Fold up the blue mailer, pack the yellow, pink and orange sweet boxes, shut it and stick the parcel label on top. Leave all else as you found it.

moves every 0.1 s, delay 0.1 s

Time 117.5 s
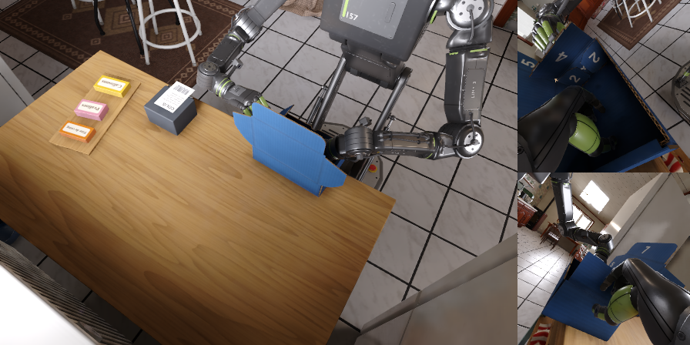C559 R507709418553574458557432453016t515523624i516565624m506543574r490540566l479539559e490697515 L540726391495600492582500443030t515485624i515423625m506456574r490460566l478461559e633690388

R508504492511500513500i499509502 Lt502492500
R504504495512500515500i499506501
R503504496512500515500
R503503496512500515500i499502500
R503503496512500515500i499501500
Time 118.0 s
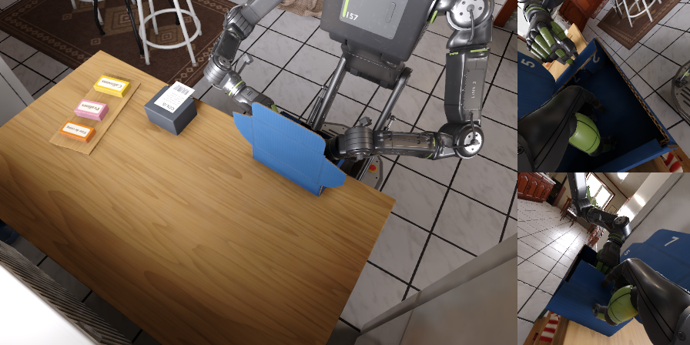C559 R509711416534590474570457443020t515523624i515574626m506543574r490540566l479539559e483693512 L541726391495600492582499443030t515484624i515422625m506456574r490460566l478461559e633690388

R503505496512500515500i500500499
R502506496512501514500i500499499 Li500494501
R502506496512500514500i500498500
R502506496512500515500i500498500
R502505497510500513500i500498500 Lt502493500
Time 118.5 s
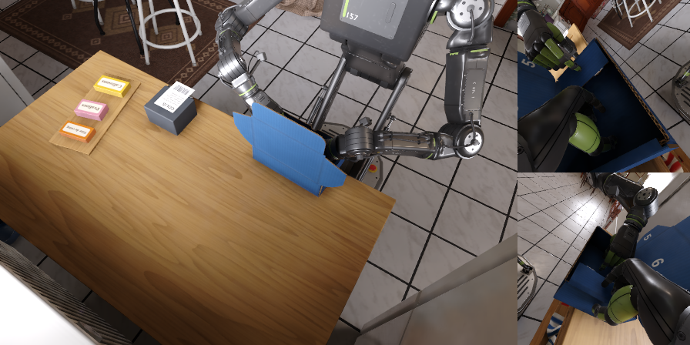C559 R510713416505600497578494437020t515523624i515573625m506543574r490540566l479539559e477687500 L541726391495600492582500443030t515484625i515422626m506456574r490460566l478461559e633690388

R501505498508500510500i500498500 Li499494500
Ri500498500
R499502499502500502500i500498500 Lt502494500
Ri500498500
hold
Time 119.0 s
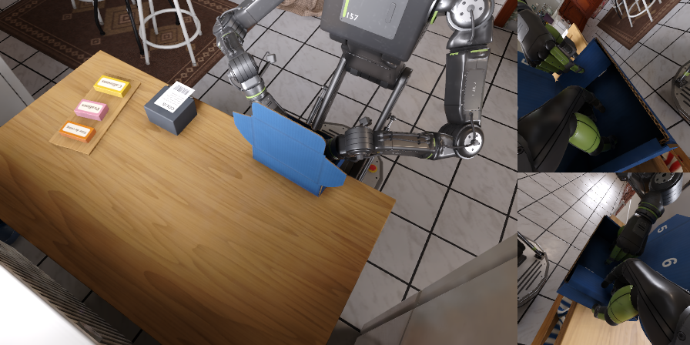C559 R510714415495600505577507437019t515523624i515572625m506543574r490540566l479539559e477686495 L541726391495600492582499443030t515483625i515422625m506456574r490460566l478461559e633690388

R499503500i500497500 Li499495500
R499507500501500501500i501497500
R499511499503500502500 Lt502495499
R499512499503500503500
R499511499503500503500
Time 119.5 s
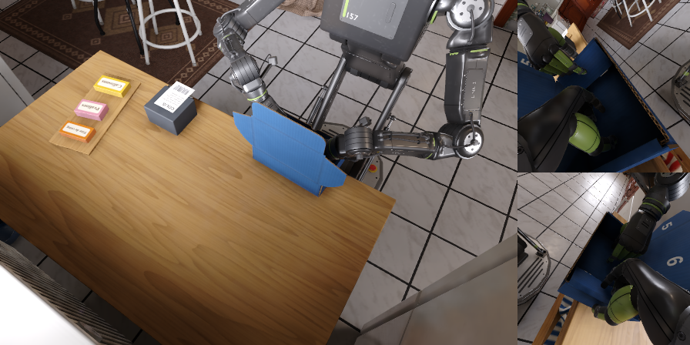C559 R510717415493599507577510437018t515523624i515570625m506543574r490540566l479539559e477686494 L541726391495600492582499443030t515484624i515422625m506456574r490460566l478461559e633690388

R499507500
R499504500 Li499495501
R499502500500499500500
R499502500i499499500 Lt502494501
Li499495501
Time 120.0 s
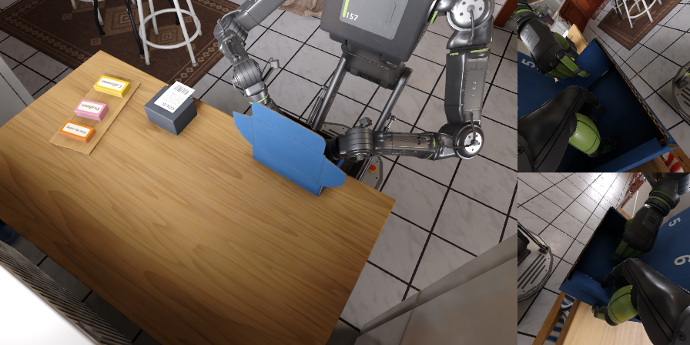C559 R510719415490599509577513438018t515523624i515570625m506543574r490540566l479539559e478686493 L541726391495600492582500443030t515484624i515422625m506456574r490460566l478461559e633690388

Rt501505500
R498501500i501500500 Lt502495500
Rt500501500i500499500 Li499495500
R498501501t501506498i501491498m500500499r500500499l500500499
R498501501m500500498r500500498
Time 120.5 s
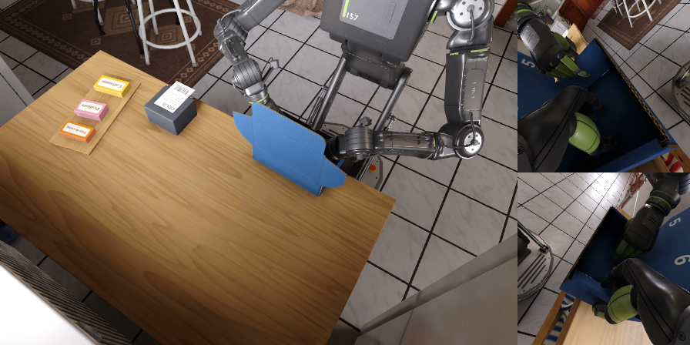C559 R510719415490599508577513438017t515525625i515571625m506543574r490540566l479539559e477686493 L541726391495600492582500443030t515484625i515422626m506456574r490460566l478461559e633690388

R497501501l500500498
R497500500500499499500t501506499i501492499m500500498r500500498
Rt500506499i501491498r500501498
R498499500t500507499i501491498m500500498l501500499
R498499501t500508498i501490497l501500499
